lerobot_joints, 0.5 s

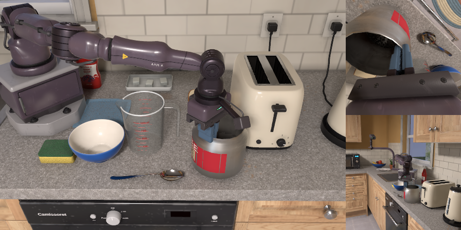R joints 7 83 74 51 -74 82 -140, 539 169 130, 0 0 -100, 3 -100 0, 2. Camera 901 -284 603, -59 56 -59, 69 72 -1
{"j1.pos": 7.2, "j2.pos": 82.6, "j3.pos": 73.5, "j4.pos": 51.5, "j5.pos": -74.0, "j6.pos": 82.0, "j7.pos": -139.5, "grip.pos": 2}

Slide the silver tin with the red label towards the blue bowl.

{"j1.pos": 6.4, "j2.pos": 82.9, "j3.pos": 73.5, "j4.pos": 49.7, "j5.pos": -73.9, "j6.pos": 82.1, "j7.pos": -159.9, "grip.pos": 0}
